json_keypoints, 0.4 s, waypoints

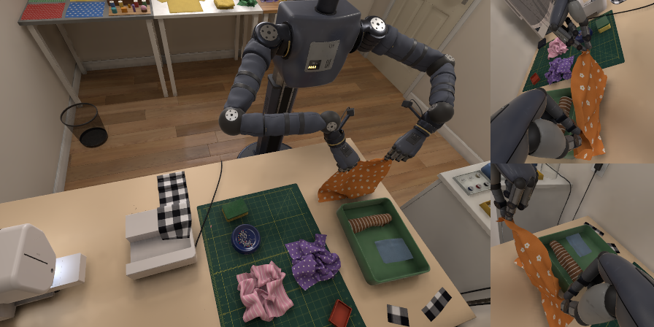R 488 -13 959, -10 22 -97, 90 44 0, 0, tips 15 36 125, 17 50 125, 7 45 63, -10 43 56, -22 42 51. L 495 189 961, -6 -3 -100, -44 90 0, 0, tips 12 -39 125, 16 -52 126, 6 -45 62, -10 -43 56, -22 -42 51. Base. Camera 874 -573 1677, -54 23 -81, 28 96 8
{"right": {"points": [501.0, -39.1, 1075.4, 479.5, -17.7, 958.9, 497.5, -8.8, 958.9], "thumb": [14.6, 35.8, 125.2], "index": [16.9, 49.6, 125.0], "middle": [6.7, 44.7, 63.0], "ring": [-10.2, 42.7, 55.8], "little": [-21.9, 41.7, 50.8]}, "left": {"points": [501.7, 191.9, 1080.4, 490.4, 197.5, 960.6, 499.2, 179.6, 960.6], "thumb": [12.1, -39.1, 125.0], "index": [16.5, -52.0, 125.8], "middle": [6.4, -44.7, 62.4], "ring": [-10.1, -43.3, 56.0], "little": [-22.0, -42.0, 51.0]}, "base": [0.0, 0.0, 0.000]}

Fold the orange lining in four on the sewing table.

{"right": {"points": [477.0, -38.2, 1051.1, 455.6, -16.9, 934.6, 473.5, -8.0, 934.6], "thumb": [17.8, 62.9, 114.2], "index": [21.9, 26.3, 113.0], "middle": [6.7, 44.7, 62.9], "little": [-21.5, 41.7, 50.8]}, "left": {"points": [478.0, 193.0, 1055.8, 466.6, 198.8, 936.0, 475.7, 180.4, 936.1], "thumb": [16.2, -53.6, 120.3], "index": [18.5, -38.8, 121.0], "middle": [6.4, -44.7, 62.3], "ring": [-10.2, -43.5, 55.9], "little": [-21.3, -41.2, 51.2]}}
